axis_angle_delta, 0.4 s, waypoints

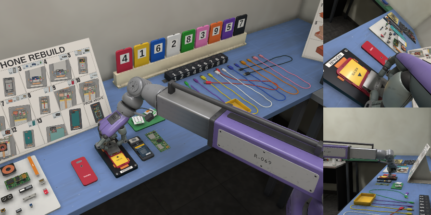R 707 -174 23, 3 3 -100, 65 76 4, 13, tips 17 24 104, 17 72 105, 7 32 73, -8 29 66, -17 31 59. Base. Camera 363 553 851, 18 -75 -63, -96 -26 3

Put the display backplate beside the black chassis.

position: -0.1 0.0 0.2; rotation: -0.40 0.92 -0.01 0.7; gripper: 0.0; thumb: -0.1 0.3 -0.1; index: 0.0 -0.3 -0.1; middle: 0.0 0.0 0.3; ring: -0.1 0.1 0.0; little: 0.1 0.0 0.2
base: 0.0 0.0 0.0
